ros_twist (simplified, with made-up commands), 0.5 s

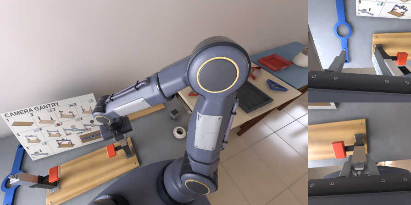R 307 12 221, 1 0 -100, -1 -100 0, 27. L 389 503 261, 0 -1 -100, -12 -99 1, 62. Base. Camera 41 -29 759, 57 -25 -78, -41 -91 0

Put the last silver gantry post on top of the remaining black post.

right_twist: {linear: {x: 0.000, y: 0.000, z: -0.014}, angular: {x: 0.00, y: 0.00, z: 0.00}}
right_gripper: {position: 0.000}
left_twist: {linear: {x: 0.000, y: 0.000, z: 0.000}, angular: {x: 0.00, y: 0.00, z: 0.00}}
left_gripper: {position: 0.062}
cmd_vel: {linear: {x: 0.000, y: 0.000}, angular: {z: 0.000}}
